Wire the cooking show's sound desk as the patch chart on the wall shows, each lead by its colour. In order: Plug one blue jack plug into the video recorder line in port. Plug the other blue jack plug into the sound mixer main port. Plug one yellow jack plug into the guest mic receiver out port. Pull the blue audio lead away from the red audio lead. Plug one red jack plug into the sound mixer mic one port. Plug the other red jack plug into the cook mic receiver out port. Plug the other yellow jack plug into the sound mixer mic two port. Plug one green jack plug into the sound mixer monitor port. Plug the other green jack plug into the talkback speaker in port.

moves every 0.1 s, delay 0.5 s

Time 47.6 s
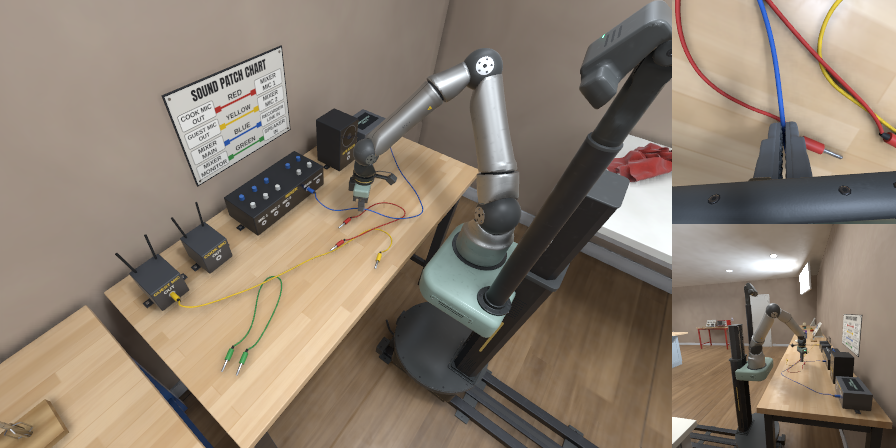C548 R524709456499600500481500402003e594597472

R500509505
R500503502500500500519
hold
hold
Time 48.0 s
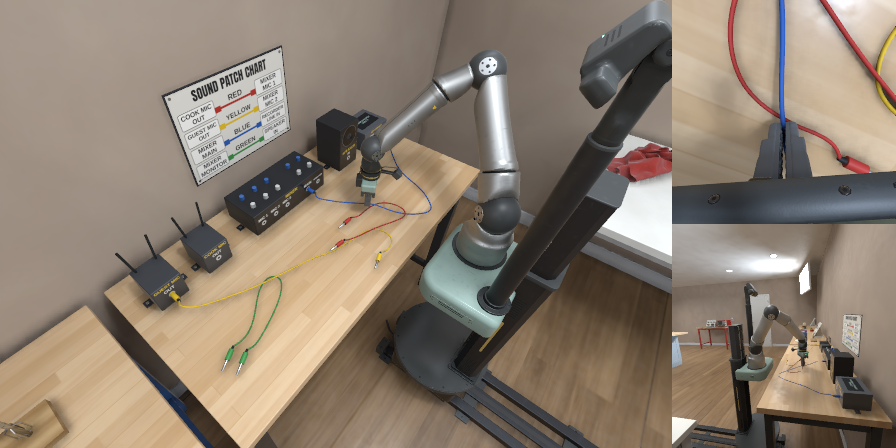C548 R529716467500600500484500401003e599601478

hold
R500498499
R500490499500500501500
R499482500500500502503
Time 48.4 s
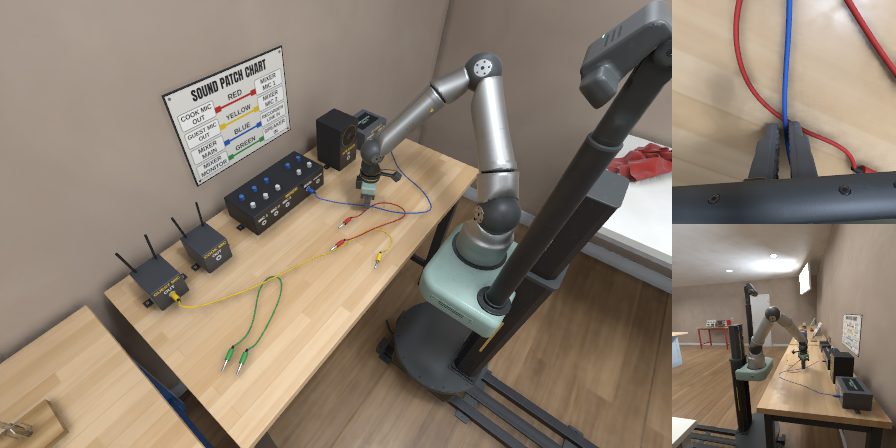C548 R529719468500600500484500401022e598603479

R496480500501499507500
R492483499502499512500e519484484
R491486498502499515503e519485484
R491489498502499516505e520490489
R491489499502499516500e519491489
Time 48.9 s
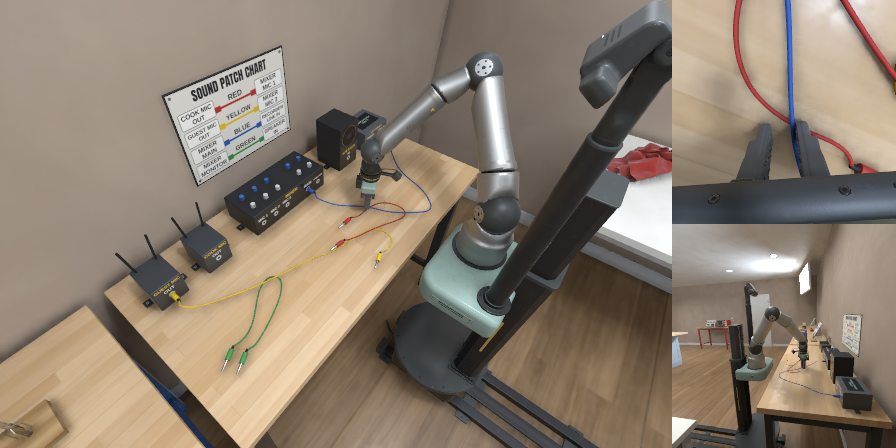C548 R529717468499600500484500401022e600602478

R491488499503499516503e515489484
R491489498503499515500e510487480
R492490498502499514500e505486478
R493492499501499511500
